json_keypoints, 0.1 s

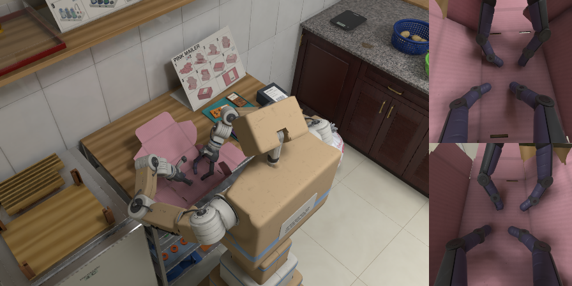R 405 -15 18, -1 61 -79, 100 0 -2, 29, tips 0 -24 146, 0 21 146. L 426 41 20, 0 -57 -82, -100 0 0, 32, tips 0 24 147, 0 -25 147. Base. Camera -455 704 1484, 48 -46 -75, -69 -73 0
{"right": {"points": [406.8, -88.0, 112.9, 380.6, -14.9, 18.2, 429.6, -14.7, 17.4], "thumb": [0.0, -24.4, 146.0], "index": [0.0, 21.2, 145.7]}, "left": {"points": [425.8, 109.3, 118.8, 399.9, 40.9, 20.1, 452.1, 41.1, 20.1], "thumb": [0.0, 24.2, 146.7], "index": [0.0, -24.6, 147.2]}, "base": [0.0, 0.0, 0.000]}

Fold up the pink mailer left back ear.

{"right": {"points": [405.6, -86.5, 104.7, 389.4, -14.2, 9.1, 419.2, -14.7, 8.3], "thumb": [0.0, -18.0, 143.9], "index": [0.0, 15.0, 144.1]}, "left": {"points": [423.0, 157.9, 133.3, 394.8, 81.5, 40.2, 455.1, 82.4, 40.7], "thumb": [0.0, 28.2, 147.2], "index": [0.0, -27.6, 147.5]}, "base": [0.2, 0.1, 0.000]}
